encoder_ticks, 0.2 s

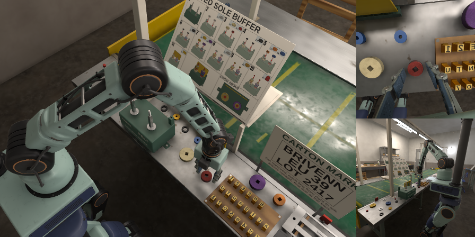R joints 32 49 0 105 0 25 -43, 434 -254 39, 0 0 -100, 19 -98 0, 56. Torso joints 398. Base. Camera 36 -508 1060, 40 41 -82, 72 -70 0
2414,2608,2049,3247,2045,2334,1563,56,398,0,0,2048

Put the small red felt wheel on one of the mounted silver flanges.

2412,2622,2049,3242,2045,2325,1564,56,398,0,0,2048
